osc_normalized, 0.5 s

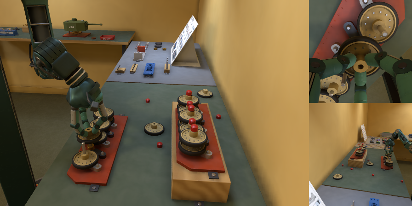R 119 -369 96, 0 0 -100, -86 51 0, 16, tips 0 -16 152, 14 8 152, -14 8 153. Base. Camera -33 -985 500, 47 76 -46, 86 -52 2

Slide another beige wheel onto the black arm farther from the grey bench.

[-0.005, 0.004, -0.056, 0.000, 0.000, 0.000, 0.99, 0.000, 0.000, 0.000, 0.000, 0.000, 0.000, 0.000, 0.000, 0.000, 0.000, 0.000, 0.000]
